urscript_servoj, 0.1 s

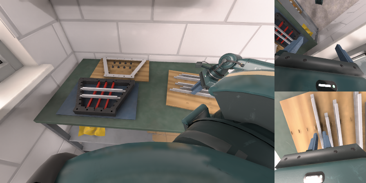R joints 94 120 -108 107 -79 65 -58, 249 -542 37, 26 22 -94, 65 -76 1, 17. L joints 134 48 -108 105 122 -98 55, 398 213 311, 0 0 -100, 0 100 0, 110. Torso joints 393. Base. Head -35 47. Camera 95 -46 471, 56 -39 -73, -57 -82 0
servoj([1.6482, 2.0936, -1.8845, 1.8667, -1.3867, 1.1415, -1.0171]) # right
rq_move(215) # right
servoj([2.3390, 0.8338, -1.8848, 1.8352, 2.1249, -1.7062, 0.9585]) # left
rq_move(0) # left
set_torso([0.393])
set_base([0.000, 0.000, 0.0000])
set_head([-0.6116, 0.8201])

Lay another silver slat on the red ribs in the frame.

servoj([1.6440, 2.0879, -1.9009, 1.8646, -1.3938, 1.1198, -1.0158]) # right
set_base([0.000, 0.000, 0.0002])
